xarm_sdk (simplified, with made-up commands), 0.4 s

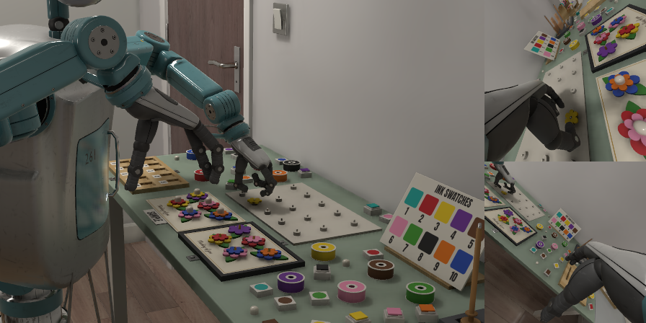R 361 -324 263, 0 0 -100, 86 50 0, 96, tips 15 -12 123, 21 106 124, 4 106 125. L 422 322 28, 0 0 -100, -87 50 0, 21, tips 17 -21 106, 17 -72 108, 6 -43 74. Base. Camera 562 -1302 564, -10 96 -27, 99 10 0
right.set_servo_cartesian([361.2, -324.3, 263.4, 179.8, 0.0, 120.2])
right.set_gripper_position(850)
right.move_thumb(15.0, -12.0, 123.1)
right.move_index(21.2, 105.6, 124.3)
right.move_middle(4.0, 106.3, 125.3)
left.set_servo_cartesian([422.0, 321.9, 27.5, -179.8, 0.2, -120.0])
left.set_gripper_position(187)
left.move_thumb(16.7, -21.4, 106.4)
left.move_index(16.6, -71.9, 108.0)
left.move_middle(6.3, -43.3, 74.0)
base.move(0.0, 0.0, 0.0)

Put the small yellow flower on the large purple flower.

left.set_servo_cartesian([423.3, 320.9, 14.6, -179.8, 0.2, -120.0])
left.set_gripper_position(188)
left.move_thumb(16.0, -21.3, 106.4)
left.move_index(16.4, -72.0, 108.0)
left.move_middle(6.3, -43.3, 74.1)
